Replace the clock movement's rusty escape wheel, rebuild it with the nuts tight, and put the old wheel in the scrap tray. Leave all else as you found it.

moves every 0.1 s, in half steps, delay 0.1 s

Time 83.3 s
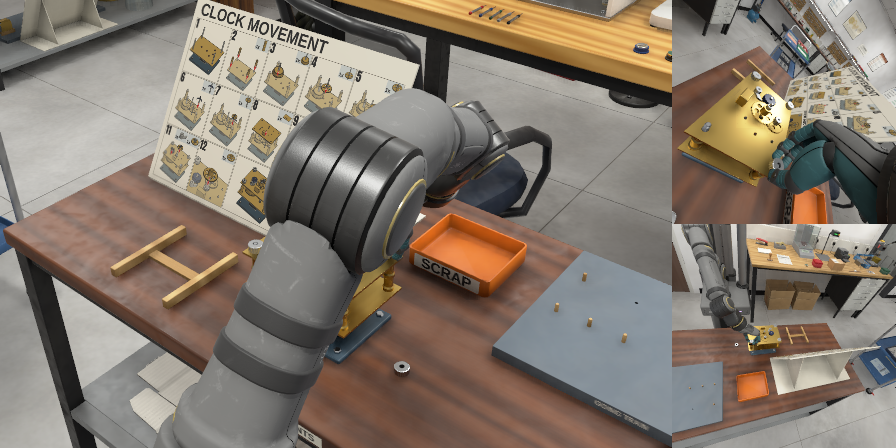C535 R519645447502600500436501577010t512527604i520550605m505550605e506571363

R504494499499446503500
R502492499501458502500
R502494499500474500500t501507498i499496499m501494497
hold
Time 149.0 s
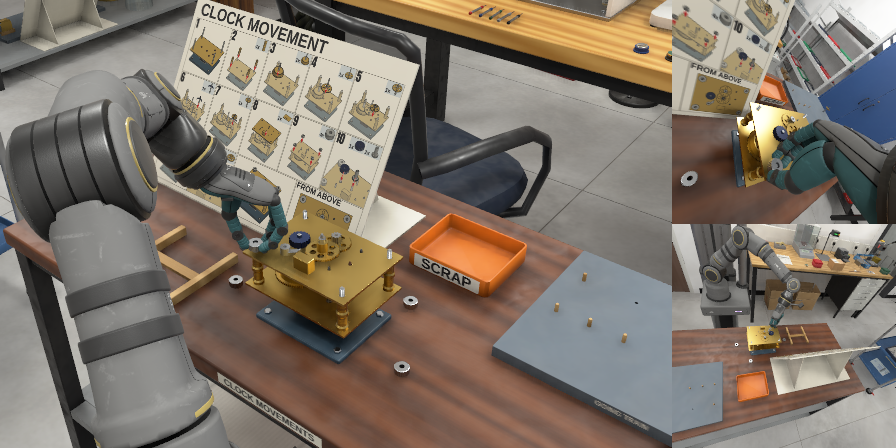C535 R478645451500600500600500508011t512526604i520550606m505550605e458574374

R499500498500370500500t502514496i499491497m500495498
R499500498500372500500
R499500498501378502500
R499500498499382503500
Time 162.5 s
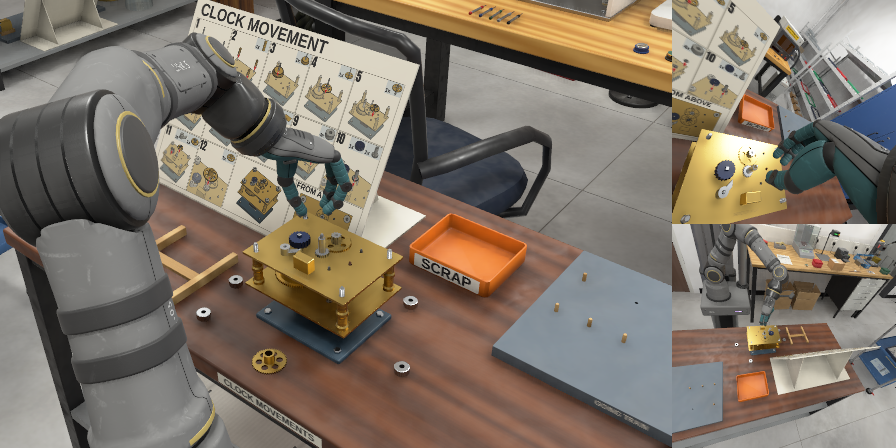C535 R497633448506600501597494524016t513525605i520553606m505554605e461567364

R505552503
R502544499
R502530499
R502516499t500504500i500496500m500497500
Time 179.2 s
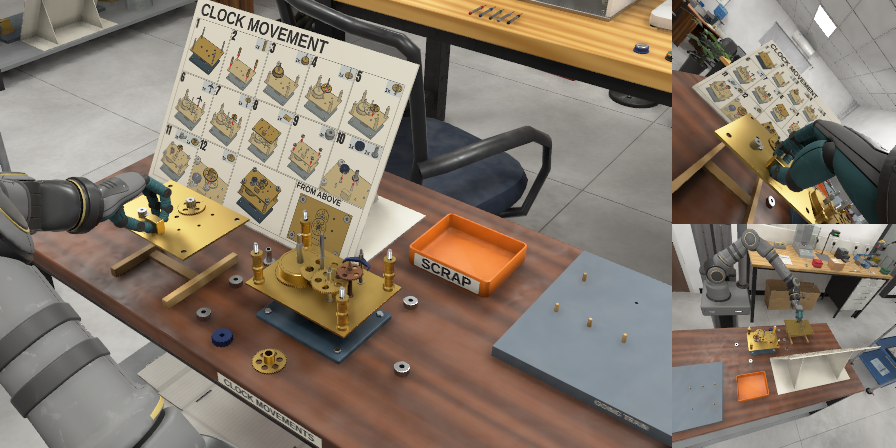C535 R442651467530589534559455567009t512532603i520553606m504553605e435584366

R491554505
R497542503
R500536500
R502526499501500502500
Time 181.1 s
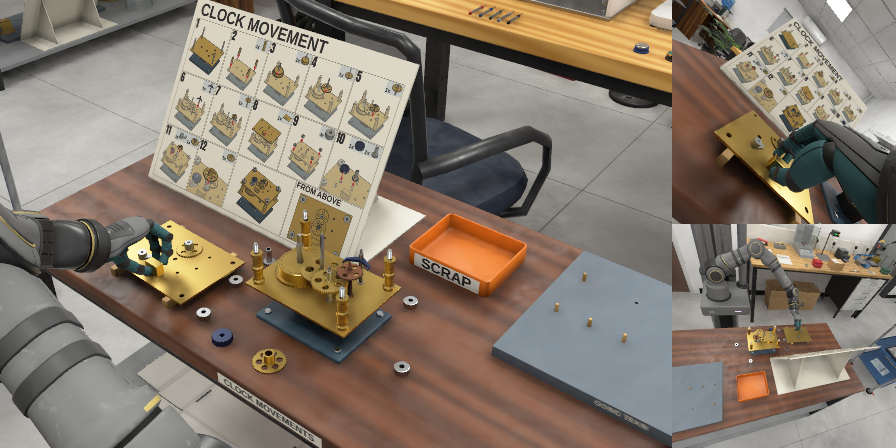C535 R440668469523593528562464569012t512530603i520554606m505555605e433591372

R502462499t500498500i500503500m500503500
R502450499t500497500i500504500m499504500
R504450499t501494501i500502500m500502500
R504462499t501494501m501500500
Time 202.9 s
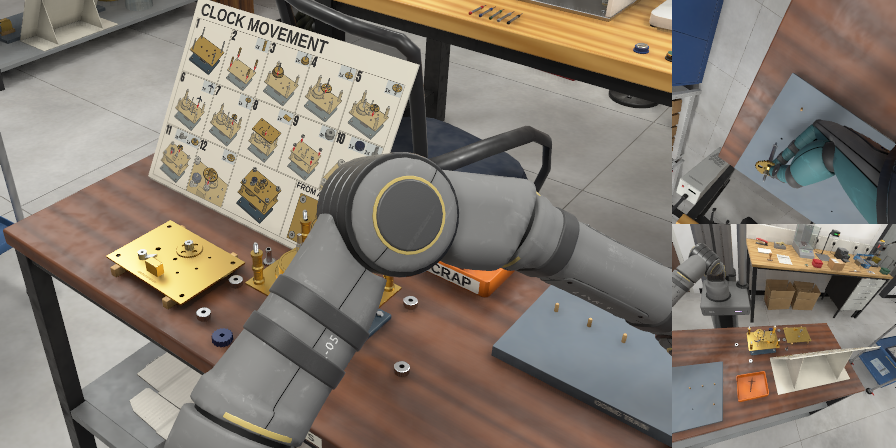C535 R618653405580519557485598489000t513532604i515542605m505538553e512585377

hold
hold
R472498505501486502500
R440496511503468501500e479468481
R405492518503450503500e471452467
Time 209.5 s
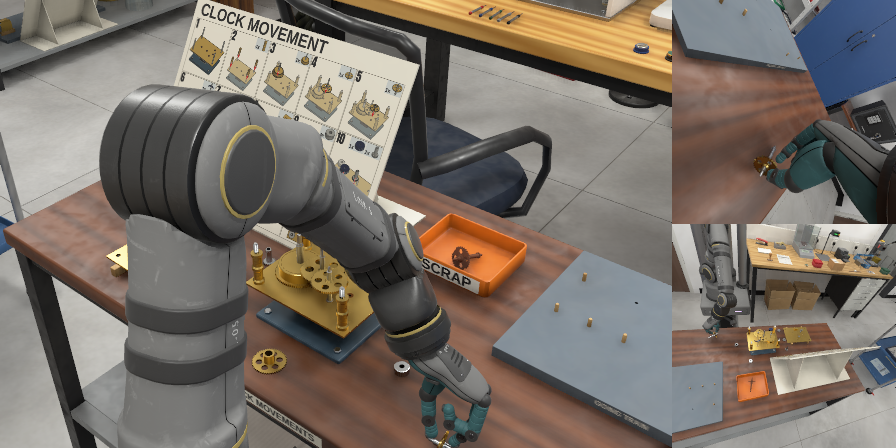C535 R530667393482598490591513461005t513527605i513551606m505537563e481563359

hold
hold
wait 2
Rt500505500i501494500
hold
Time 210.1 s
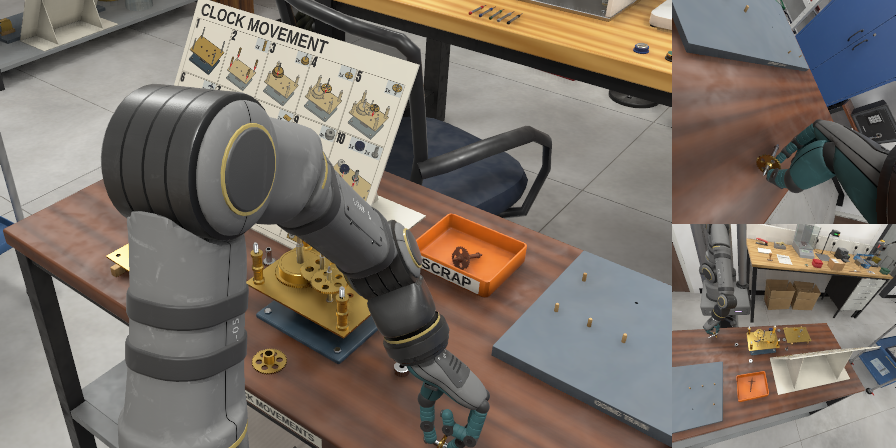C535 R530668393482598490591513461005t513527605i513551606m505537563e481563360

Rt500505500i501493500
Rt500505500i501494499
Rt500505500
Rt500502499
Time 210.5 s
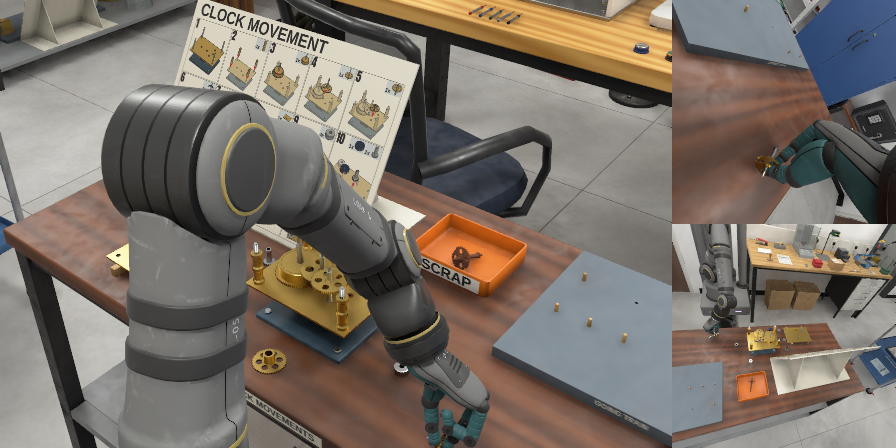C535 R530668393482598490591513461000t513532605i514545606m505537563e481563360

Rt501506498i501493498m500500499
Rt501509496i501489496m500500497
hold
Rt501510496i502489496m500500497
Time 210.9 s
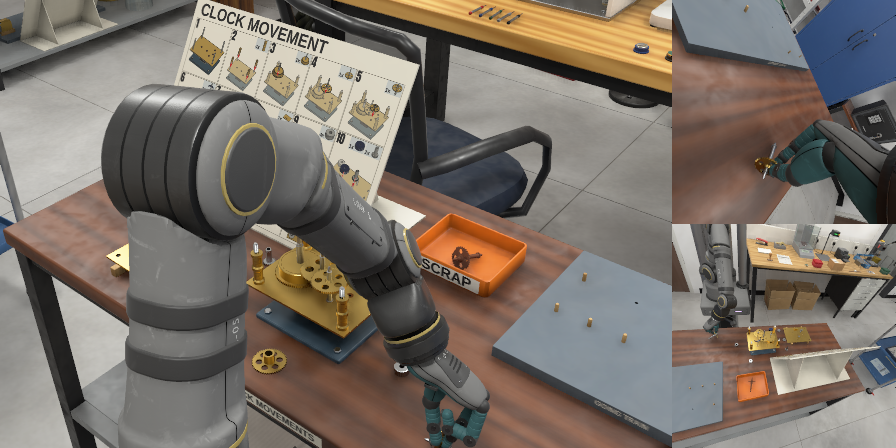C535 R530668393482598490591513461000t513533604i514543605m505537561e481563360

R502498499m500500497
R502492499
R502482499
R502470499m500500497
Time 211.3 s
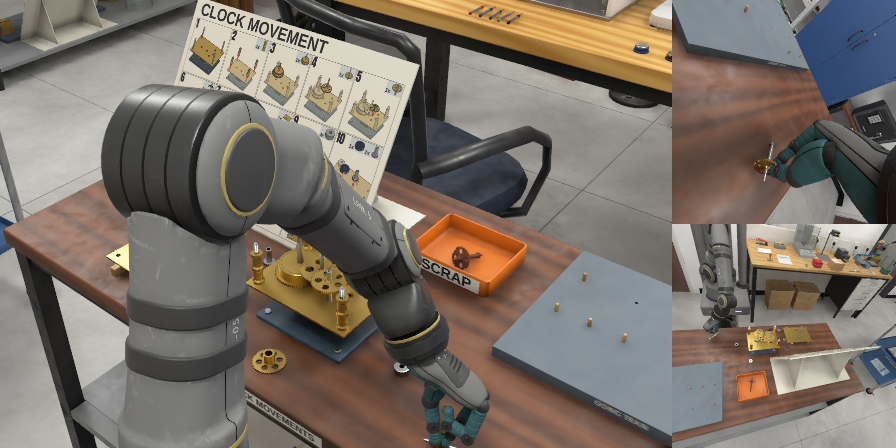C535 R530667393482598490591513461000t512533604i515542605m505537558e481563359

R502458499
R502446499
R500438500t502511497m500500498
R500434500
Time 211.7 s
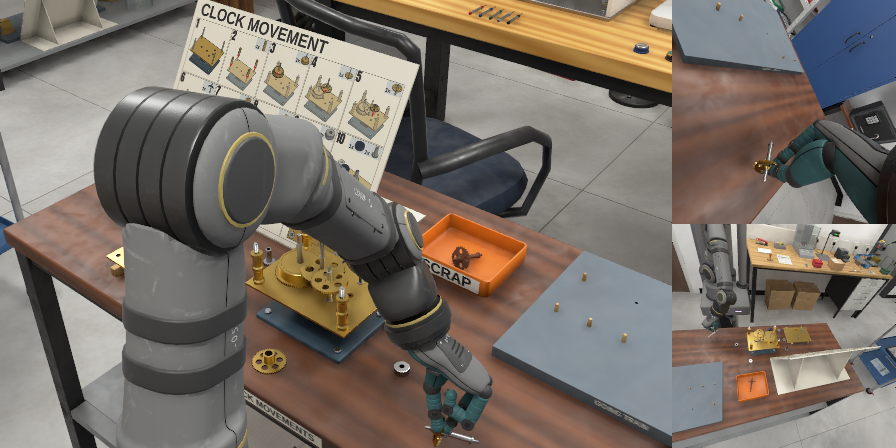C535 R530661393482598490591513461000t512533604i515542605m505537555e481562354

R500438500
R502458499i500491496m500501499
R503478501
hold
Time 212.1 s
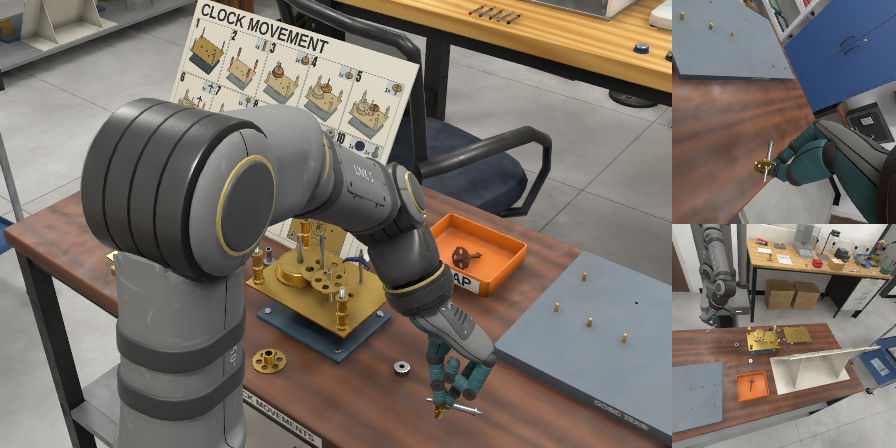C535 R530650393482598490591513461000t512533605i514543605m505537553e482560346

hold
hold
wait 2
Rt504510496
R503500501
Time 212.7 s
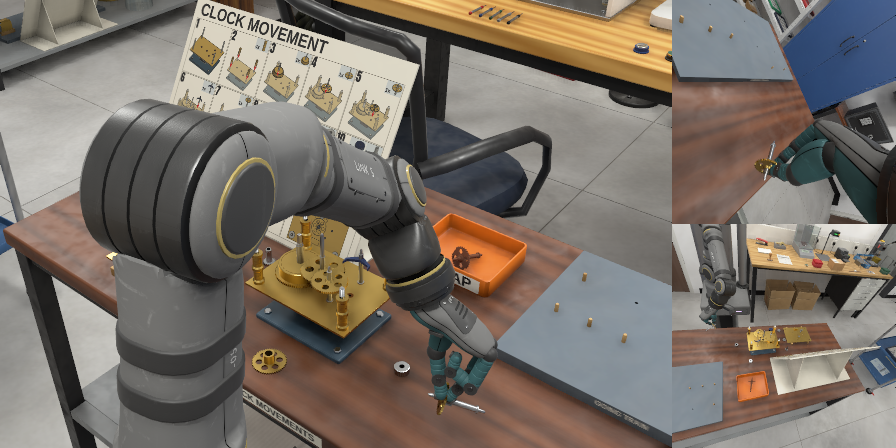C535 R530650393482598490591513461000t512534605i514543605m505538553e482560346

hold
hold
hold
R498498513516510512500
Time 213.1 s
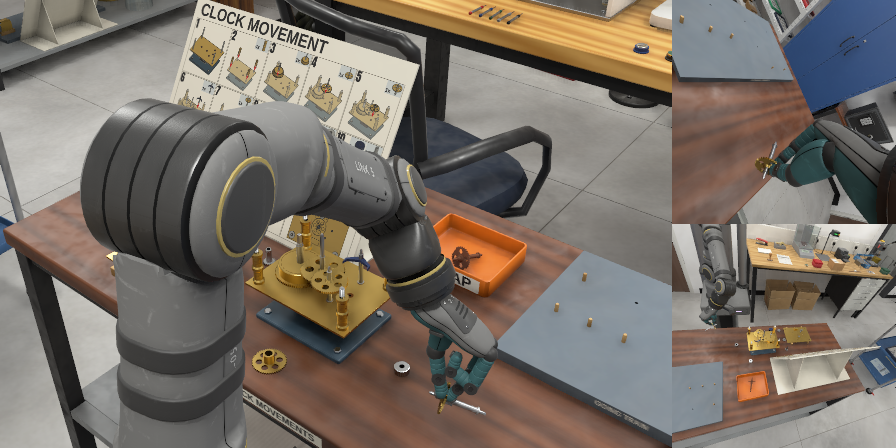C535 R530650393482598490591513461000t513533604i514543605m505538553e482560347

R495498529533520525500
R492496540547528535500
R491496545549530541500
R489496550547530548500
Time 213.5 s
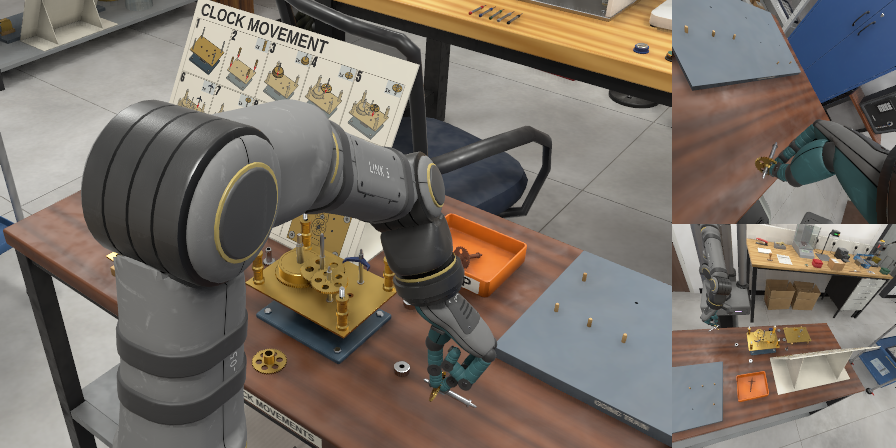C535 R529650397471595506585529456000t513533604i514543605m505538553e482560345

R486496555545526555500
R487498559544524557500
R486498561544522559500t501510497i502490497
R487498563544520557500
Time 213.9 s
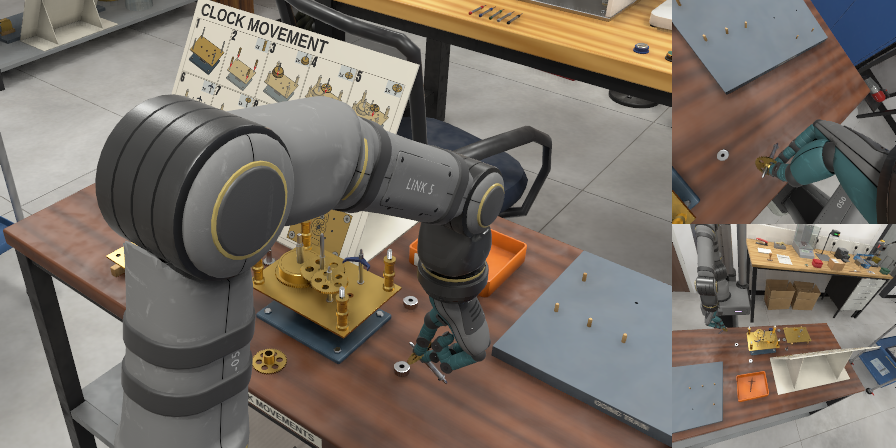C535 R526649407448578536564563456000t514533604i514543605m505538553e484561349

R485500564545520557500
R485500559544522557500
R486502555540522561500e534528561
R485502551536522560500
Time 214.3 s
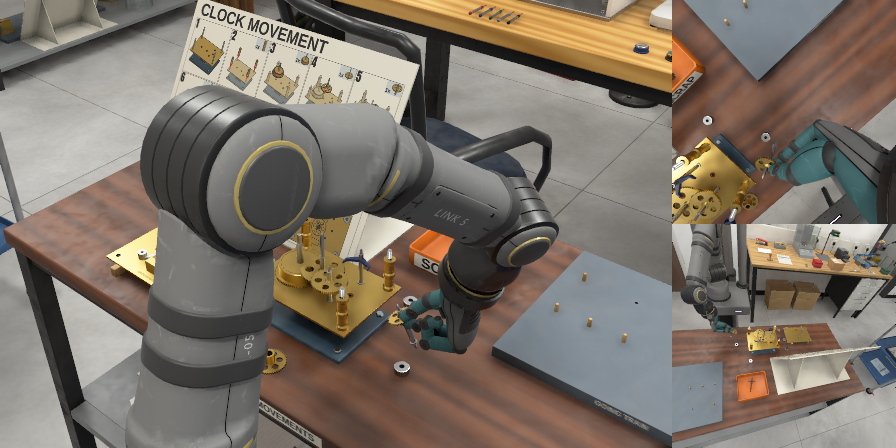C535 R522648419433546559534589469000t513534605i515543606m505538553e488563358

R485502547533520557500
R491500530523514539500
R496500514
hold
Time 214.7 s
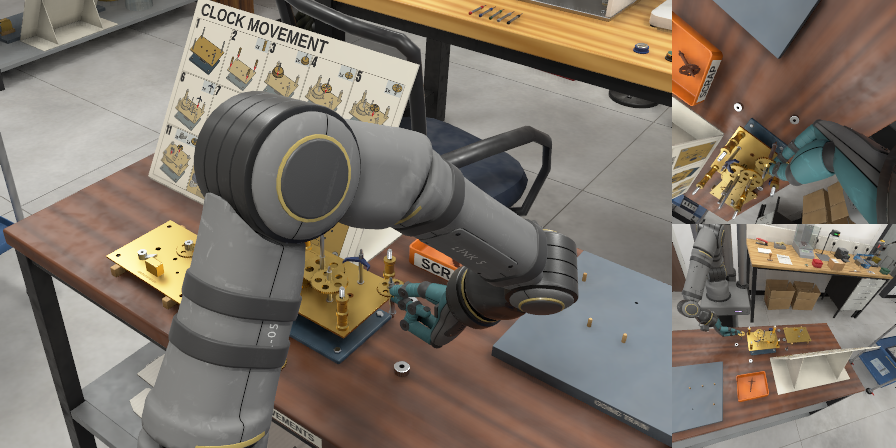C535 R520647427432512572501599485000t513534605i515543606m505538553e494568367

hold
R500500500501500502500
hold
hold
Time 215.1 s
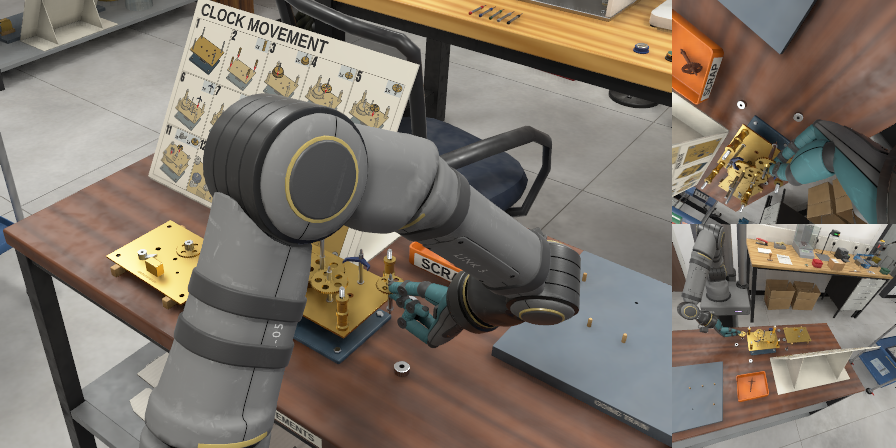C535 R520647428432508573498599487000t513534605i515543606m505538553e495569367

R489502512499500503500
R481504525497500505500
R474506536496500508500
R472506538497500509500
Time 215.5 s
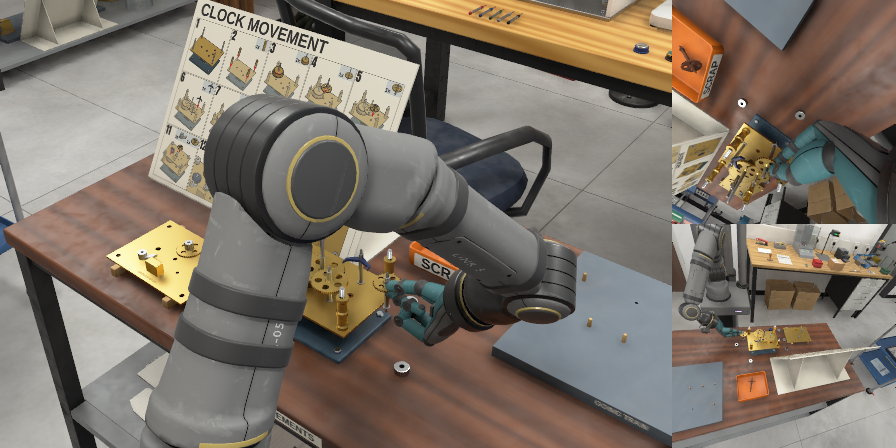C535 R518647429432507573496599487000t513534605i515543606m505538553e494569368

R472506536499500509500
R473504534499500509500
R482502523
hold
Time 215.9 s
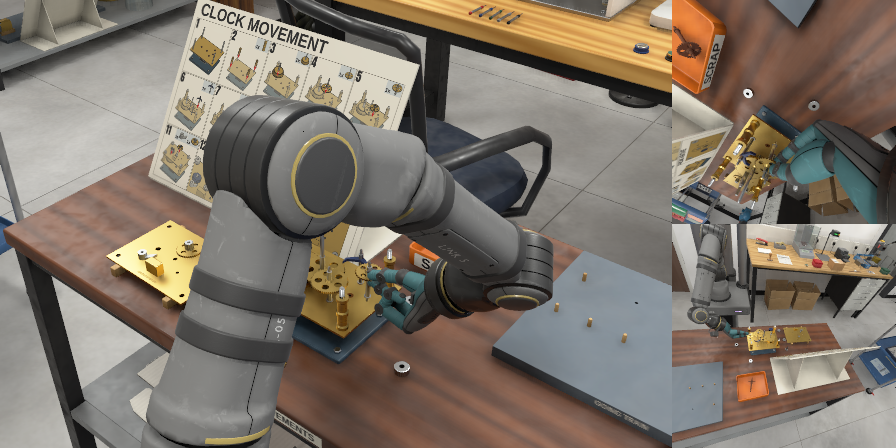C535 R514648436432505573491598485000t513534605i515543606m505538553e494571371

R499500503
hold
hold
R497500503
R494500508498500501500
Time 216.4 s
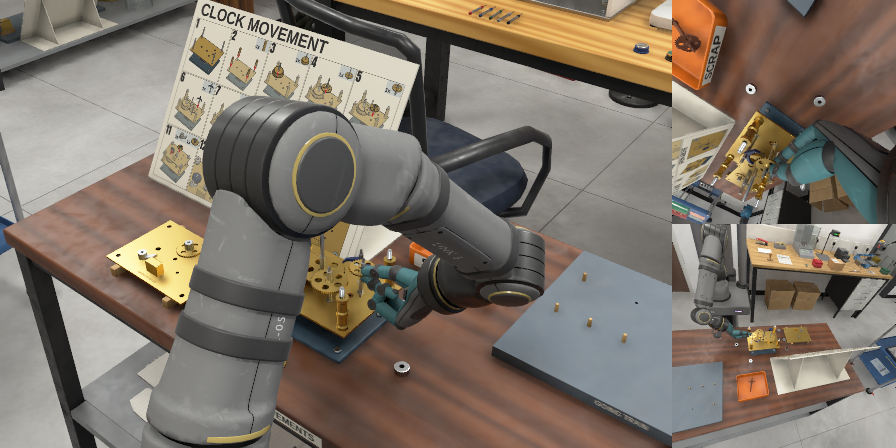C535 R512649437432504573490598485000t513534605i515543606m505538553e494571371

R489502512
R489502512
R489502512
R489502512t502510496
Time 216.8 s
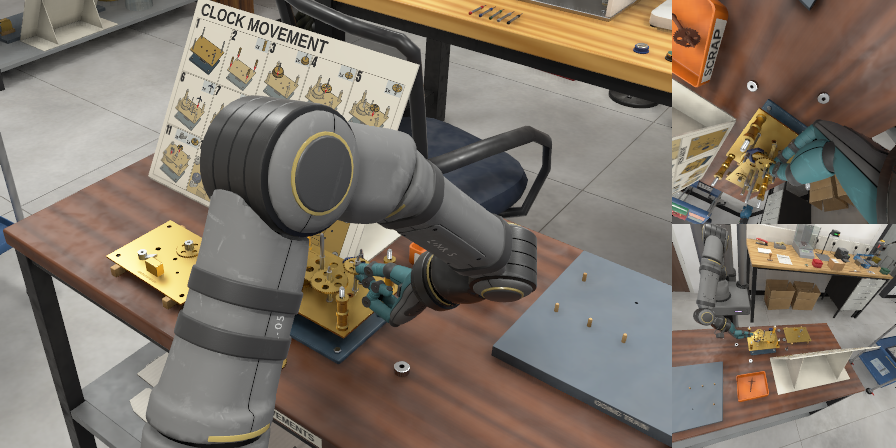C535 R510649439432505573490598484000t513534605i515543606m505538553e493571372

R492504509
R496506506
R501506502
R502508499
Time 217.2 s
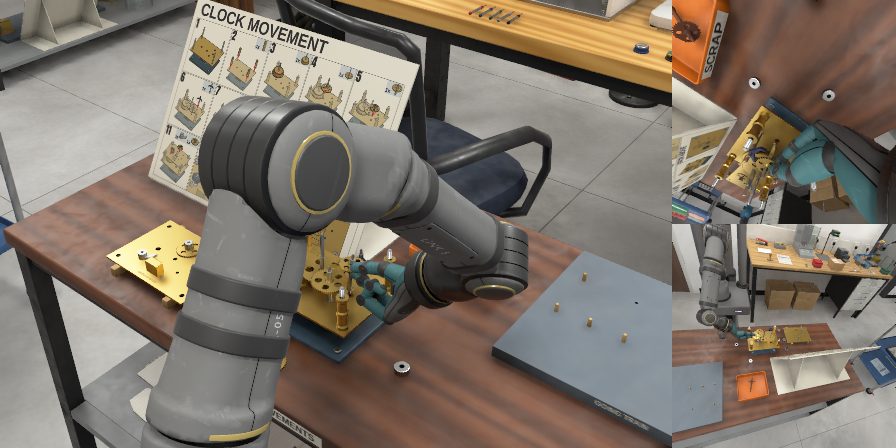C535 R509650441432505573490598484000t514534604i515543606m505538553e493572372

R501508497499500498500
R499508498
R499508498501500497500
R500508500501500497500
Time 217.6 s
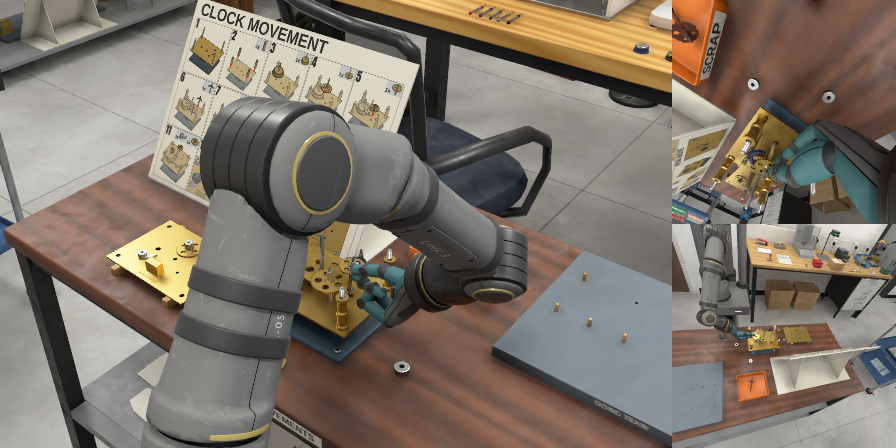C535 R509651440432505573491598484000t513532605i515541605m505538553e493572373

R500508500i500493497
hold
Rt503514496i500495498
hold
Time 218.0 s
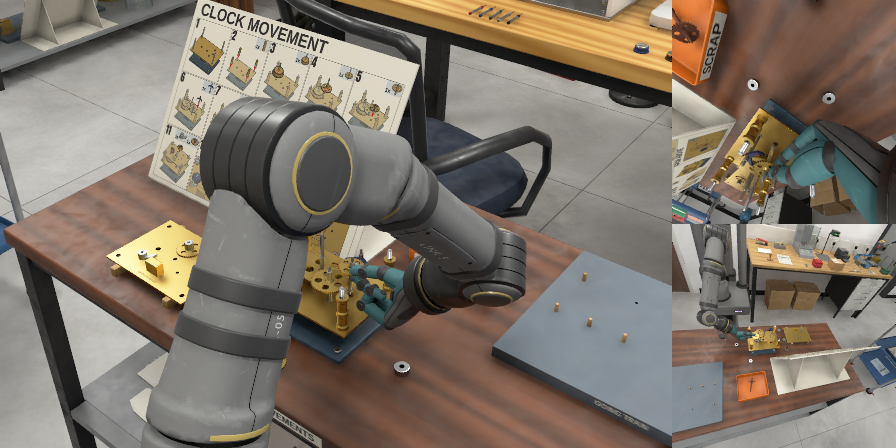C535 R509651440432505573491598485000t513530605i514540605m505538553e493572373

Ri501496499
hold
R501500502
R501494502
R501486502
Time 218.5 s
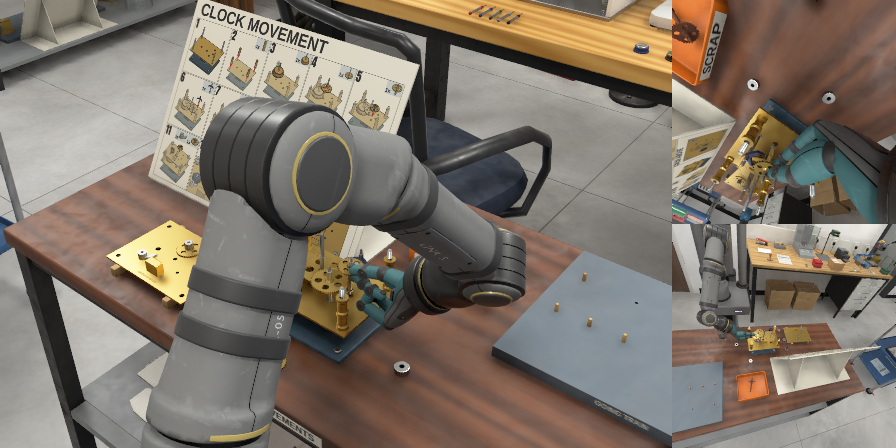C535 R509651440432505573491598485000t513530605i515540605m505538553e493572373

R502482499t504514495i500495498
R506482494i501493497
R511488488
R515494482
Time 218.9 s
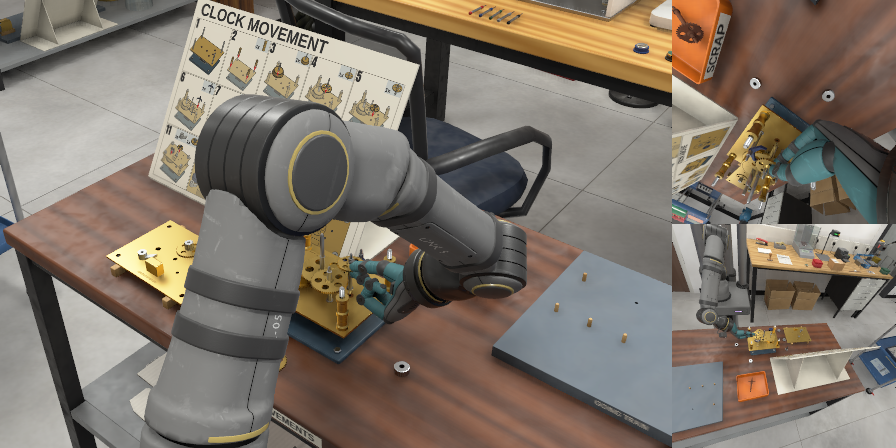C535 R509649440432506573492598484000t513533605i514542605m505538553e492571371

R519498481
R515498482
hold
hold
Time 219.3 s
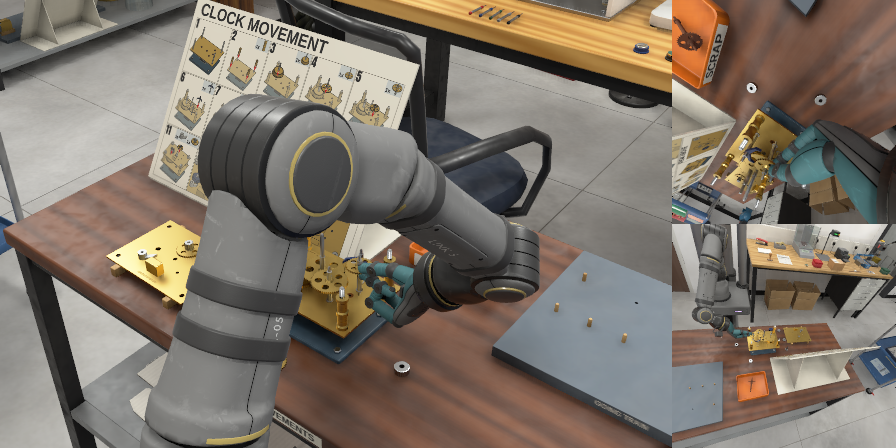C535 R512648437432506573491598485000t514532605i515542605m505538553e493570370

hold
hold
R503502501501502508500
R503506503501502516500
R503506503501502516500
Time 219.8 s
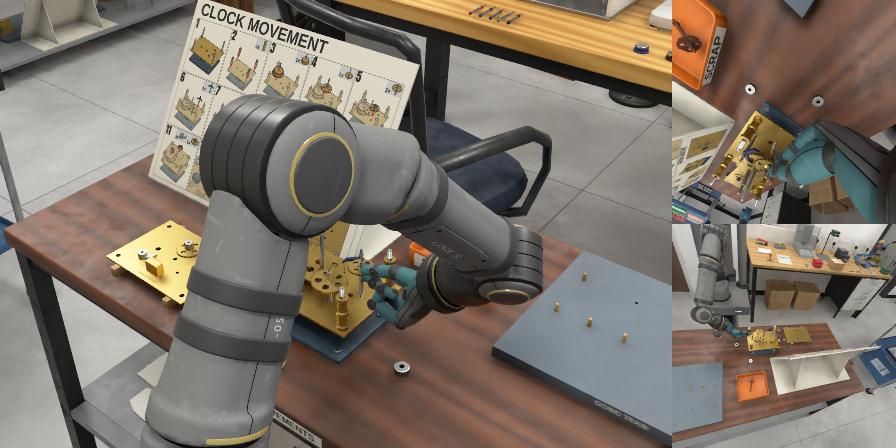C535 R512648437432505573491598485000t514532605i515542605m505538553e494571370

hold
R502500499501500504500
hold
hold
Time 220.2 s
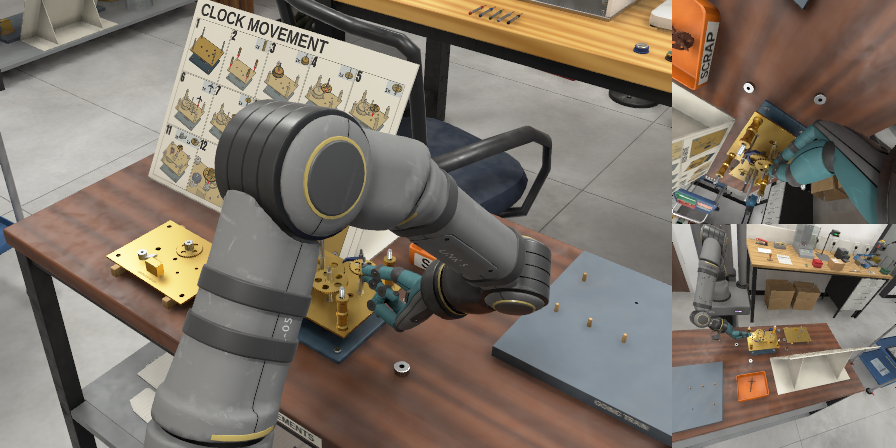C535 R512649437432500574483598485000t514532605i515542605m505538553e496572372

hold
R497500503
R492502509502500499500
R489502512
R489502512
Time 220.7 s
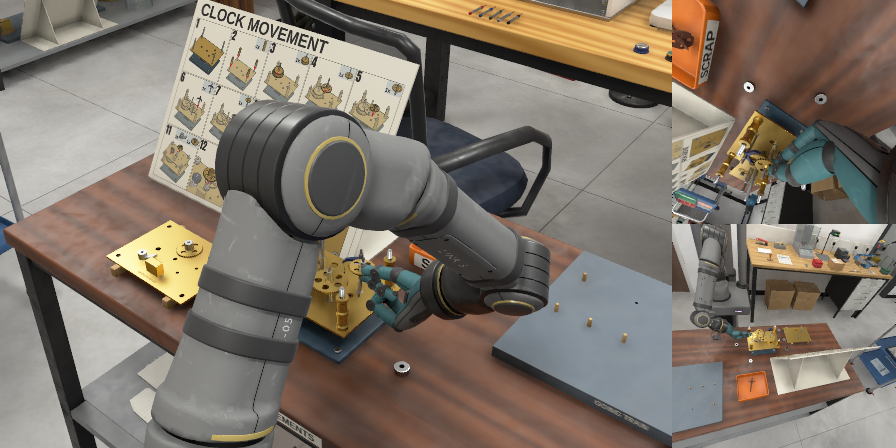C535 R512649438432499574483598486000t514532605i515542605m505538553e496572372

R489502512501500497500
R489502512
R492504509
R497506503
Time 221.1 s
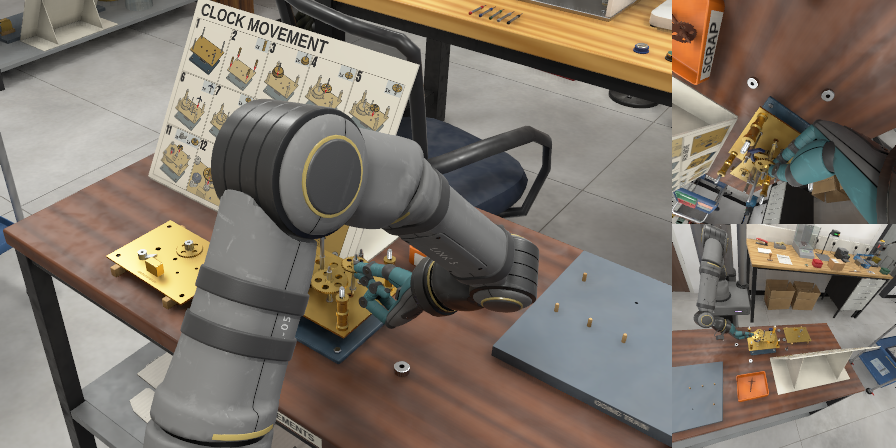C535 R510650440432499574484598486000t514532605i515542605m505538553e495572373

R500508500
R500508500
R500508500502500499500
R499506498503500497500
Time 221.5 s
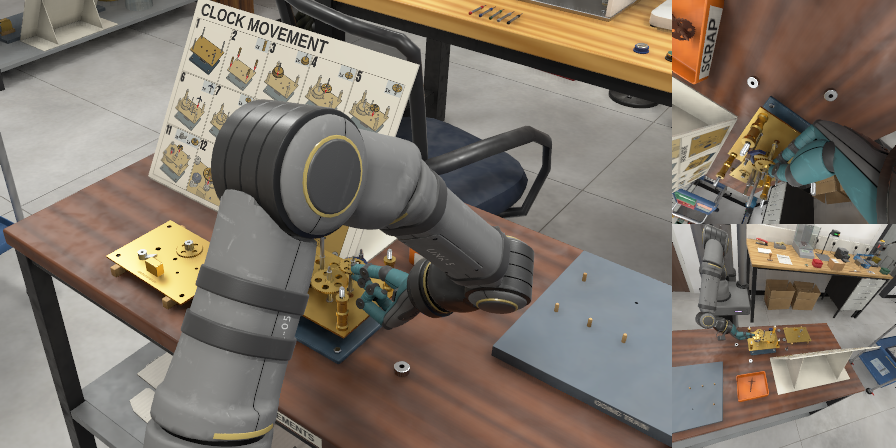C535 R509651440432500574485598486000t514532605i515542605m505538553e495573373

R499506498503500495500
R499506498503500495500
hold
hold
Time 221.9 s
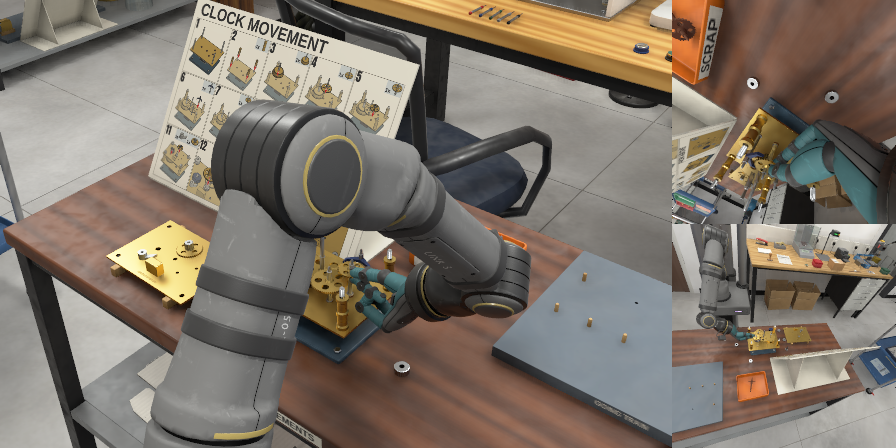C535 R509652440432500573487598488000t514532605i515542605m505538553e495573374

hold
hold
Rt501507498i500497499
Rt500499500i500501500
hold
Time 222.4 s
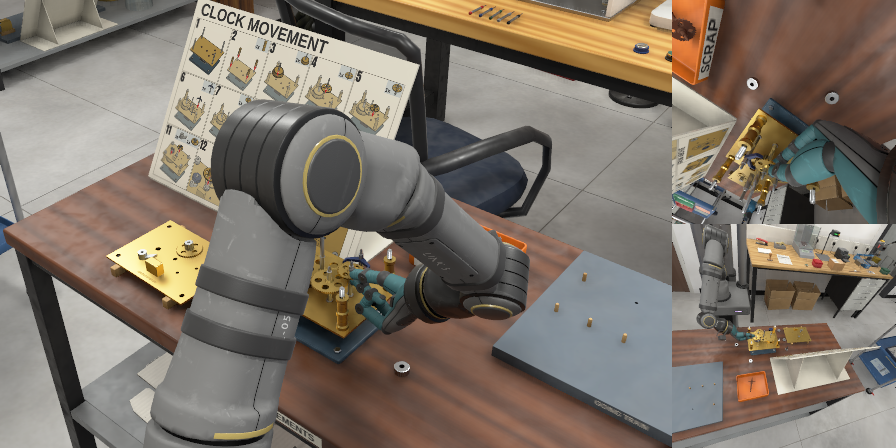C535 R509653440432500573488599488000t513532605i515542605m505538553e495573374

Rt500499500i500502501
Rt501499500i500503501
Rt501498499i500504501
R508498491t500493499i498512500m500499503e497502503
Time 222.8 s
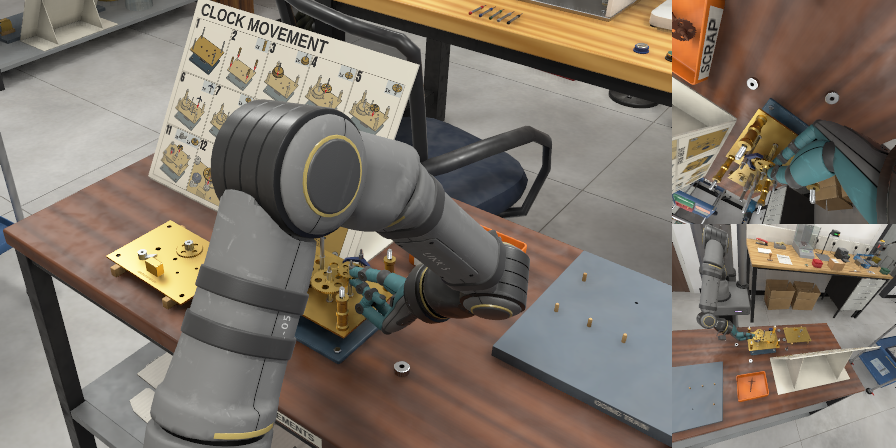C535 R509653440432500573487599488000t513529605i515544606m505538553e495573374

R515498482t499495500i498509500m500499506
R520498477t499499500i498506499m500498506
R526496475t499502500
R529488472m500499503
